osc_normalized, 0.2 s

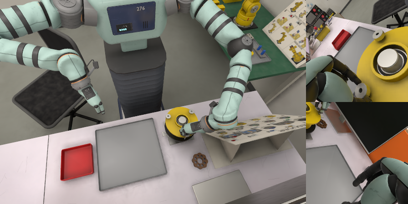R 380 -200 245, 0 0 -100, 94 35 0, 20, tips 13 17 104, 13 62 106, 6 37 62. L 527 138 137, 0 0 -100, 10 99 0, 15, tips 13 -20 104, 13 -60 105, 6 -37 55. Base. Camera 732 -69 832, -49 12 -86, 23 97 1

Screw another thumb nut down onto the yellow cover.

[-0.001, 0.004, 0.001, 0.000, 0.000, 0.000, 0.49, 0.000, 0.000, 0.000, 0.000, 0.000, 0.000, 0.000, 0.000, 0.000, 0.000, 0.006, 0.001, 0.008, 0.001, 0.572, 0.59, 0.000, 0.000, 0.000, 0.000, 0.000, 0.000, 0.000, 0.000, 0.016, 0.000, 0.000, 0.000]
